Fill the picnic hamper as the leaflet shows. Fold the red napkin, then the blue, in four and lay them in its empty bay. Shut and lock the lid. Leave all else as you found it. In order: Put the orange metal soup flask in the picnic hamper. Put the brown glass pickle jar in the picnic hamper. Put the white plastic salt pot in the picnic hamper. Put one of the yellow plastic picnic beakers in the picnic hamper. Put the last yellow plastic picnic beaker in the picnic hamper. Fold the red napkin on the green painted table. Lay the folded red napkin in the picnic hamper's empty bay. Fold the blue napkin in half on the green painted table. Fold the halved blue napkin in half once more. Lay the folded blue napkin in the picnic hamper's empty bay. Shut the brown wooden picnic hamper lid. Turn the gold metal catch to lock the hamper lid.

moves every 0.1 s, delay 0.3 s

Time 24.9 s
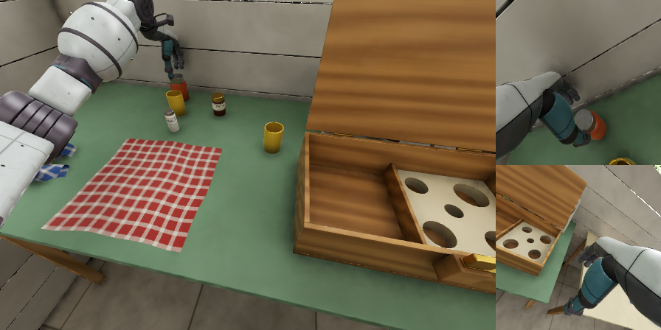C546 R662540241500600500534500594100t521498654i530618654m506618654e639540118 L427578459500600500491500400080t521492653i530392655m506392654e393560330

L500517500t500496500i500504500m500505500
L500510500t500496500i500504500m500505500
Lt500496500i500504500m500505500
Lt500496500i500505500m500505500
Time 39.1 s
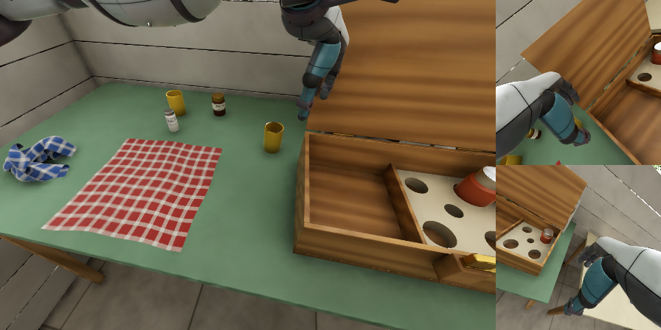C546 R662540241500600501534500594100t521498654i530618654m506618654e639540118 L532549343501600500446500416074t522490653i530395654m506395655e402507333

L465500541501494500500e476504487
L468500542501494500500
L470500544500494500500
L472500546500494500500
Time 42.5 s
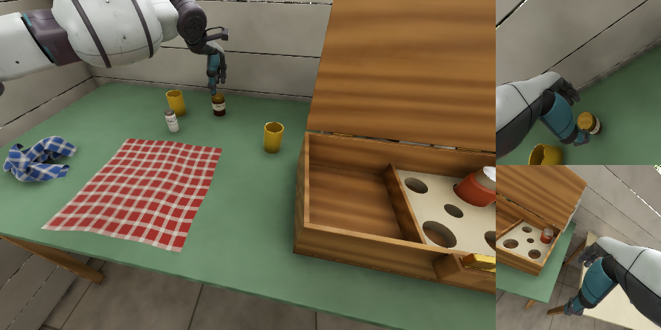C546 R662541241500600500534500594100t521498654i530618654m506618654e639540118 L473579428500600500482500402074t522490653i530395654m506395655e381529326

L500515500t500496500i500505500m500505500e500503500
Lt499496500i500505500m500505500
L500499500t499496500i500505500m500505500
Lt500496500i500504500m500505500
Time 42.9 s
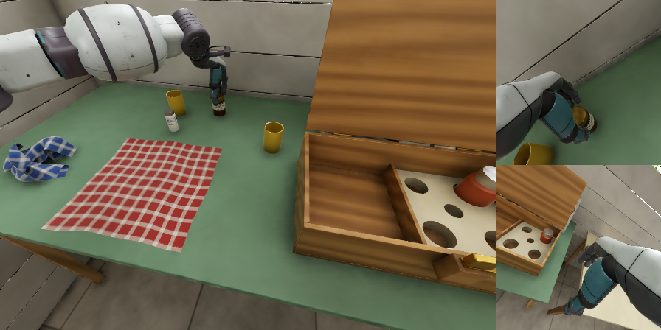C546 R662541241500600500534500594100t521498654i530618654m506618654e639540118 L474591428500600500482500402062t522484653i529402654m506402655e381533326

Lt500496500i500505500m500505500
Lt500496500i500504500m500505500
Lt500496500i500504500m500505500
Lt500501500i500504500m500505500
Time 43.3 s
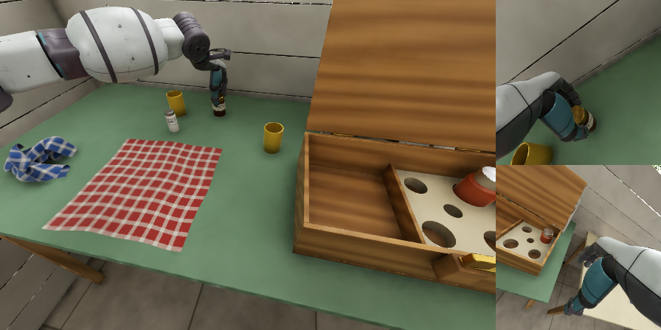C546 R662541241500600500534500594100t521498654i530618654m506618654e639540118 L474591428500600500482500402051t521479653i529408654m506408655e381533326

Li500504500m500505500
Li500504500m500501500
Li500504500
Lt500494499i500502499m500502499
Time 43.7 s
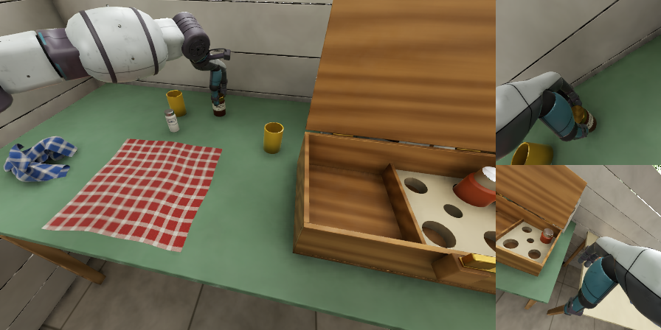C546 R662541241500600500534500594100t521498654i530618654m506618654e639540118 L474591428500600500482500402044t521478653i529413654m506414655e381533326

Lt501484498i500507498m500506498
Lt502475495i500513496m500509497
Lt502474494i500516496m500509497
Lt502474494i500517496m501510497
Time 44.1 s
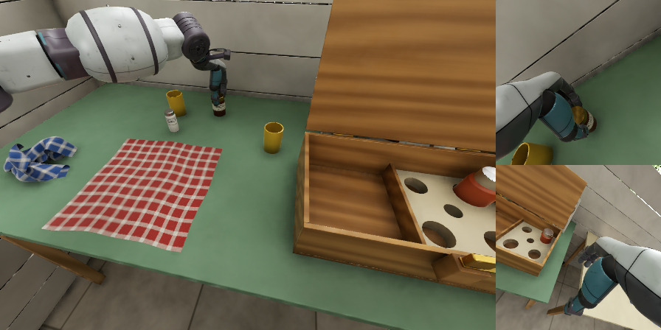C546 R662541241500600500534500594100t521498654i530618654m506618654e639540118 L474591428500600500482500402042t521478653i529416654m506415654e381533326

Lt501481497i500513497m501508498
Lt501483497i500512497
L500498500t501482497i499511497
L500488500500501500500
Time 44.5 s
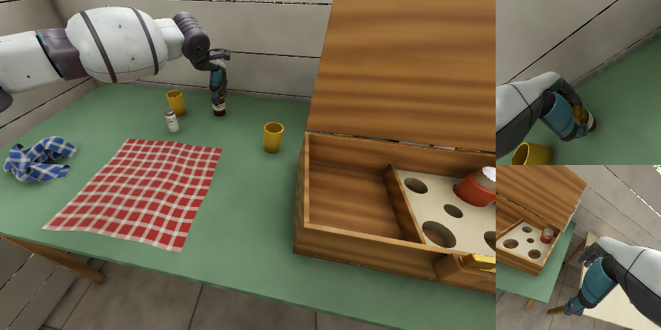C546 R662541241500600500534500594100t521498654i530618654m506618654e639540118 L474591428500600500482500402039t522475653i530416654m506416654e381533326

L500474500500502500500
L500459500500505500500t501479496i500513497
L501449499500508500500t501476495i500514496m500509497e500481499
L502445497500509500500t502473494i500516496m500510497e501478499
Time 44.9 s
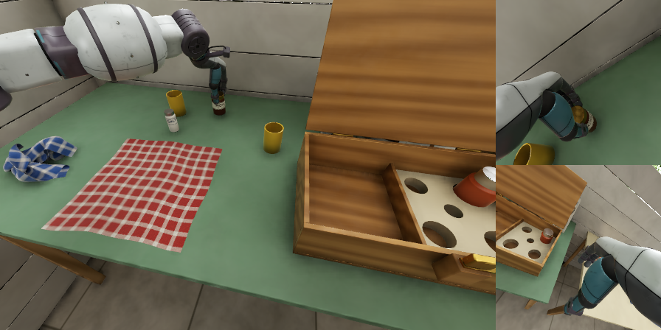C546 R662541241500600500534500594100t521498654i530618654m506618654e639540118 L474588428500600500481500402039t522476653i530416654m506416655e381533326

L504447492500510500500e501481499
Re500501500 L509455480500511500500e496485496
L514467468499511500500i499516495e492489494
L519480458499510500500e491494493
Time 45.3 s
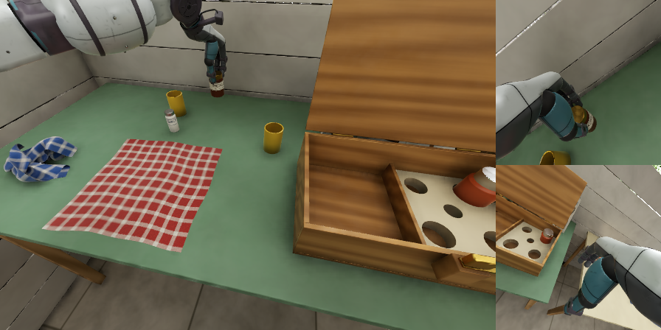C546 R662541241500600500534500594100t521498654i530618654m506618654e639540118 L474568427500600500470500405039t522476653i530417654m505416655e380527325

L521488453500509500500e489497492
L521498451500509500500e489499492
L521500451499509500500
L522500451499509500500
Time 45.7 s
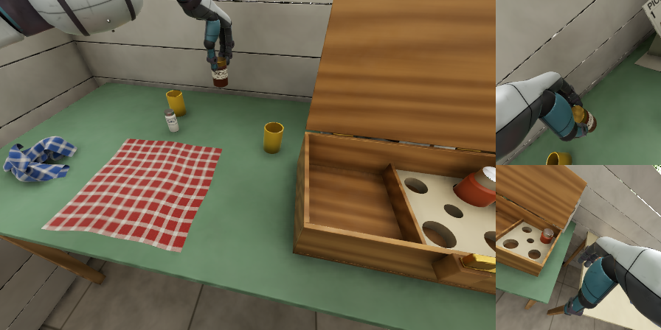C546 R662541241500600500534500594100t521498654i530618654m506618654e639540118 L481555412500600500455500411039t522476653i530417654m505416655e377521323

L522500451499509500500
L522500451499509500500e497497497
L522500451498509499500e499495498
L524500451498509499500
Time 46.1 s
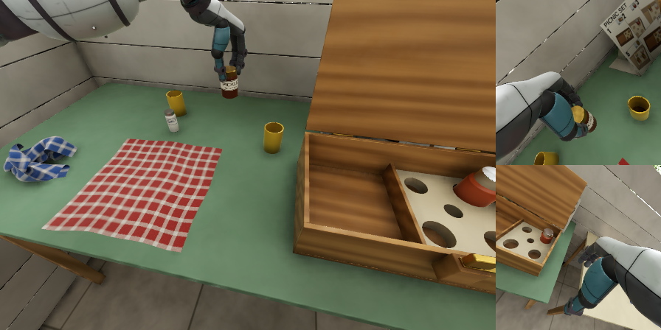C546 R662541241500600500534500594100t521498654i530618654m506618654e639540118 L490554391500600501444501417039t522476653i530417654m505416655e373521320

L525500452499509500500
L528500454499509500500
L531500456499509500500e514494509
L535500459499510500500e518493512
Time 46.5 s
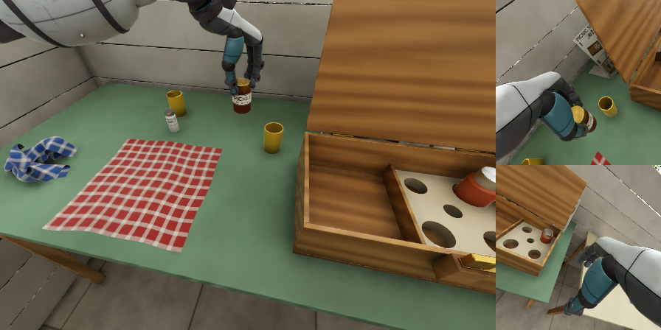C546 R662541241500600500534500594100t521498654i530618654m506618654e639540118 L500555371500600501433501426038t522476653i530417654m505416655e372520319

L538499461499510500500e523493515
L540500464499510500500e528493517
L543499468499510500500e534493519
L545500472499510499500e537495519
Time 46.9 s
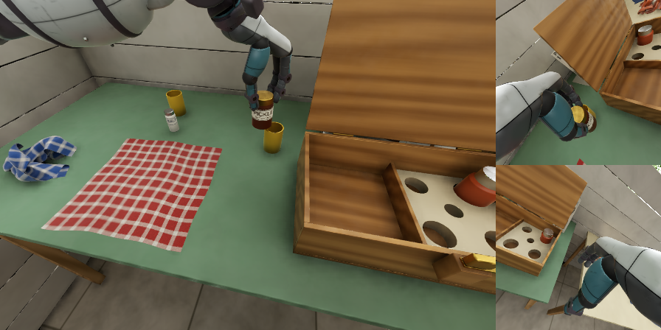C546 R662540241500600500534500594100t521498654i530618654m506618654e639539118 L513554352500600500423500436038t522476653i530417654m505416655e378518323

L547500475500510499500e542496519
L549500479500510500500e545496519
L551499482500510500500e549494517
Re500500500 L551499486500509499500e549497515
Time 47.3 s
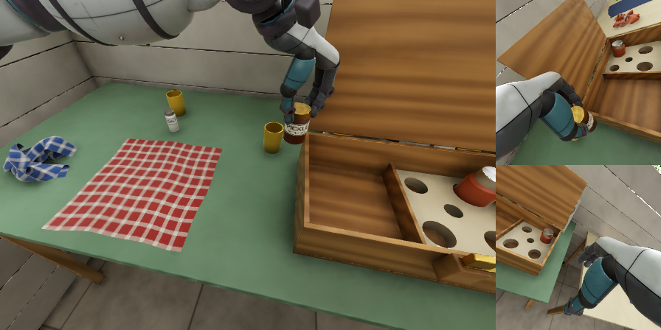C546 R662540241500600500534500594100t521498654i530618654m506618654e639539118 L532554339500600500415500448038t522476653i530417654m505416655e393515330

L552500489500509499500e548498513
L553498492500509499500e551499511
L552502494500509500500e552502509
L553500495500509499500e550501506
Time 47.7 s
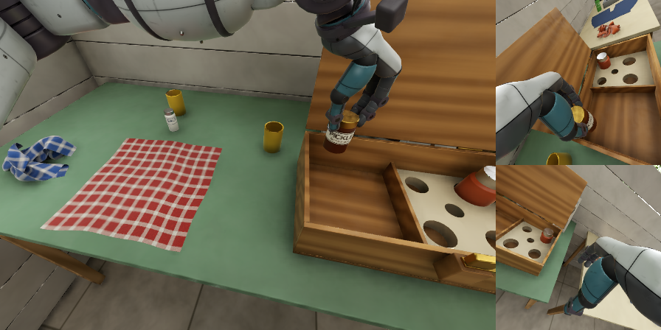C546 R662540241500600500534500594100t521498654i530618654m506618654e639540118 L554554332499600500408500460038t522476653i530417654m505416655e413513338

L553499496500508499500e550502504
L553500495500508499500e551504503
L553500495500509499500e551503500
L553502495501509499500e549504497
